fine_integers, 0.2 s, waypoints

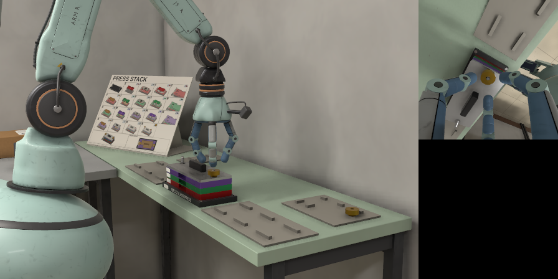R 273 -174 109, 0 0 -100, -92 38 0, 42, tips 0 -29 147, 25 14 147, -25 14 146. Base. Camera -693 -953 374, 76 62 -17, 63 -78 -2
27329,-17388,10900,-17425,26138,-58,4219,0,-2938,14664,2530,1414,14654,-2506,1446,14630,0,0,0

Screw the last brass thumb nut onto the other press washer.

27351,-17414,10994,-17428,26153,-22,4293,0,-2932,14618,2565,1458,14625,-2539,1447,14600,-7,3,0
